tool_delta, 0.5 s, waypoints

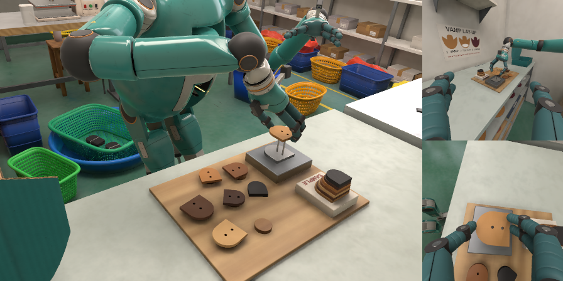R 184 377 681, 47 83 29, 68 -13 -72, 53, tips 0 -36 145, 12 32 146, -12 36 147. L 316 249 1018, -29 7 -95, -95 4 29, 126, tips 0 75 145, 12 -74 147, -12 -74 147. Base. Camera 482, 3 52 85, 100 -5 0

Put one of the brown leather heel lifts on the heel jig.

R494496508503503498485t500503500i500500500m500496499 L500500500
